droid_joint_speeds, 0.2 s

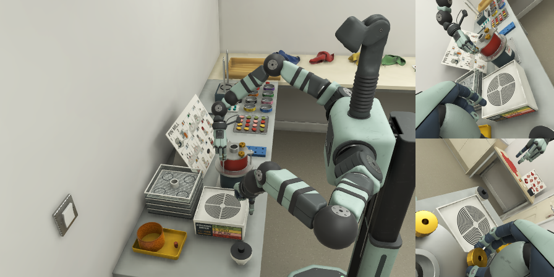R joints 118 22 15 79 -18 -50 -95, 528 -164 214, 0 0 -100, -14 99 0, 19, tips 12 22 104, 20 54 105, 4 54 105, -8 35 48. L joints 132 72 56 132 48 -13 -85, 389 197 294, 0 0 -100, -49 87 0, 41, tips 13 -2 104, 12 -76 106, 5 -37 63, -8 -34 56. Torso joints 816. Base. Camera 303 1049 1118, 19 -81 -55, -98 -20 -5

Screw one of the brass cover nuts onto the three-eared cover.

[0.45, 0.32, 0.05, 1.08, 0.60, 1.81, 1.23, 0.95, 0.000, 0.000, 0.000, 0.000, 0.000, 0.000, 0.000, 0.000, 0.000, 0.000, 0.000, 0.000, -0.01, -0.01, 0.00, -0.01, -0.01, 0.00, 0.00, 0.49, 0.000, 0.000, 0.000, 0.000, 0.000, 0.000, 0.000, 0.000, 0.000, 0.000, 0.000, 0.000, 0.000, 0.000, 0.000, 0.00]
